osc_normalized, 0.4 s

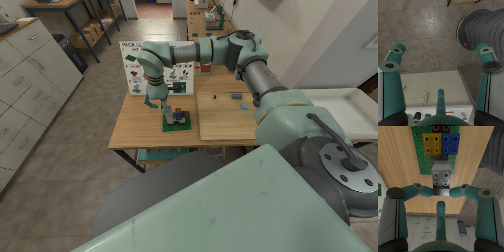R 511 -92 979, 3 7 -100, -62 78 3, 28, tips 0 -25 133, 21 14 133, -14 8 129. L 290 449 1166, 0 0 -100, 0 -100 0, 142, tips 0 82 147, 71 -41 147, -71 -41 147. Base. Head -27 56. Camera 88 -30 1430, 50 -25 -83, -45 -89 0

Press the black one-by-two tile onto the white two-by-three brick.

[0.000, 0.003, -0.020, 0.000, 0.000, 0.000, 0.81, 0.000, 0.000, 0.000, 0.008, 0.001, 0.002, 0.000, 0.000, 0.000, 0.000, 0.000, 0.000, 0.000, 0.000, 0.000, -1.00, 0.000, 0.000, 0.000, 0.000, 0.000, 0.000, 0.000, 0.000, 0.000, 0.000, 0.000, 0.000, 0.000, 0.000]
